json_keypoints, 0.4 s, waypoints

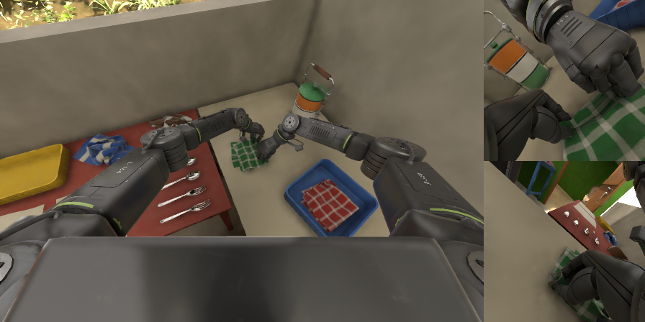R 488 -105 816, 0 1 -100, -32 95 1, 1, tips 14 34 103, 19 48 104, 5 48 104, -8 36 47, -18 35 42. L 586 -70 817, 0 -1 -100, -33 94 -1, 0, tips 11 -30 105, 19 -42 105, 6 -42 105, -8 -34 50, -18 -34 45. Base. Head 0 60. Camera 121 -1 1434, 50 0 -87, 0 -100 0
{"right": {"points": [488.0, -105.7, 936.5, 490.9, -114.6, 816.4, 484.1, -94.7, 816.6], "thumb": [13.7, 34.1, 102.8], "index": [19.3, 47.9, 104.2], "middle": [5.1, 47.7, 103.9], "ring": [-8.1, 35.9, 46.9], "little": [-18.3, 35.1, 42.5]}, "left": {"points": [586.6, -69.2, 936.9, 582.8, -60.6, 816.8, 589.4, -79.4, 816.9], "thumb": [10.8, -29.7, 105.0], "index": [18.6, -41.7, 105.4], "middle": [5.9, -42.2, 105.5], "ring": [-8.3, -34.1, 49.9], "little": [-18.0, -33.7, 45.3]}, "base": [0.0, 0.0, 0.000], "head": [0.000, 1.046]}

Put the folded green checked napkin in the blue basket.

{"right": {"points": [487.8, -104.9, 975.3, 490.5, -113.3, 855.2, 484.0, -94.4, 855.4], "thumb": [14.7, 46.3, 98.0], "index": [18.2, 41.9, 102.2], "middle": [5.0, 42.1, 101.8], "ring": [-8.1, 36.0, 46.8], "little": [-17.8, 34.4, 43.2]}, "left": {"points": [587.3, -68.3, 975.7, 583.8, -59.6, 855.7, 590.4, -78.5, 855.8], "thumb": [14.6, -51.7, 96.3], "index": [16.6, -31.2, 101.2], "middle": [4.4, -33.4, 100.6], "ring": [-8.3, -35.3, 46.9], "little": [-18.0, -34.7, 43.1]}, "head": [0.002, 1.046]}
